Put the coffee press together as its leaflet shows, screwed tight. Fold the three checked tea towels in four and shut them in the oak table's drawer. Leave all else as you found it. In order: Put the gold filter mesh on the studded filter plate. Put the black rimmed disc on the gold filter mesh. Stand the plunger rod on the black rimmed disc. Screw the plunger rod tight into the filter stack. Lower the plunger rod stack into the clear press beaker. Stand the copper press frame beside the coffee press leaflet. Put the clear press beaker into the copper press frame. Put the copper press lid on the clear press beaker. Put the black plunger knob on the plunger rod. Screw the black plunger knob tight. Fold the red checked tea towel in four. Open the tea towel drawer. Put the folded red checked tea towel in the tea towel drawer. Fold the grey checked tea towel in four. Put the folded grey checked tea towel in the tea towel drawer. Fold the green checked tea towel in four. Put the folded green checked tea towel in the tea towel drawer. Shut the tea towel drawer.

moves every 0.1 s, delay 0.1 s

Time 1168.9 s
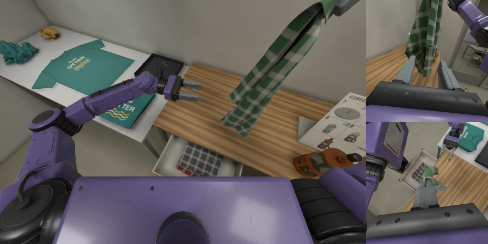C562 R568526319446582481467500594002e616533266 L517593330597499476476500403051e396592294 E500562

hold
hold
hold
hold
hold
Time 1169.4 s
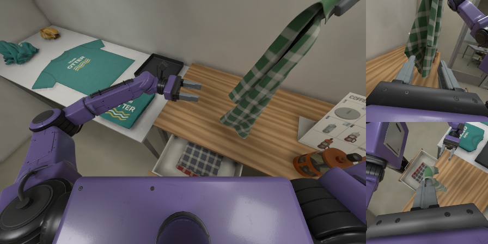C562 R568526319446582481467500594002e616533266 L517593330597499476476500403051e396592294 E500562

hold
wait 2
L502500499500501500491
L506499498500502500500
L512497497500503500500e510503506
L517496495500505500500
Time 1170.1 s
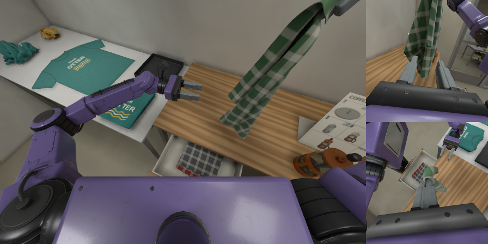C562 R568526319446582481467500594002e616533266 L518593330597499475475500403042e396592294 E500562

L522495494500506500500
R500501500 L526494492500507501500
L528494491500508501500
L529493490500508501500
L530495489500507500500
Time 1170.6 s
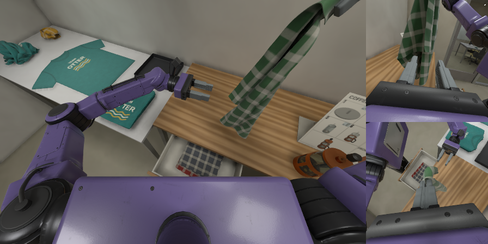C562 R568526319446582481467500594002e616533266 L528591327594500465465500406042e405591300 E500562

L530495489500506500500
L529497488500505500500e526501510
L528497489e524502508
L525498490500502500500
L522498491500502500500
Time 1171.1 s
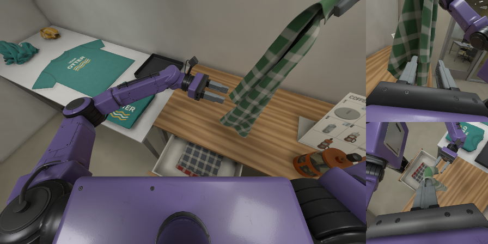C562 R568526319446582481467500594002e616533266 L541589322591500458458500409042e416591305 E500562

L516499493
L511500495
hold
L502501498
hold
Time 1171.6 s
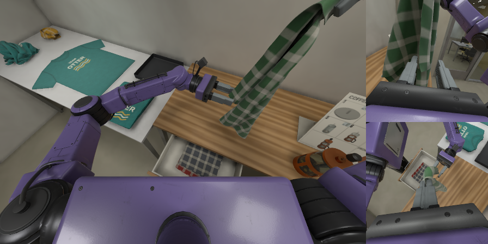C562 R568526319446582481467500594002e616533266 L547588320590500456456500410042e422590306 E500562

hold
hold
L500501501500500500487
L501500502500500500474
L501500502
L502500502
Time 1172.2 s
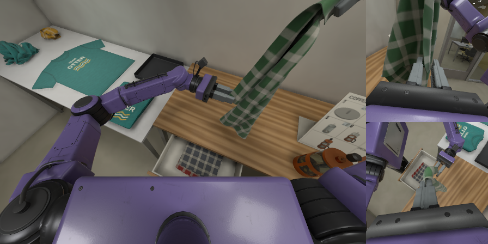C562 R568526319446582481467500594002e616533266 L547588320590500456456500410016e422590307 E500562

hold
hold
hold
L500501500500500500492
hold
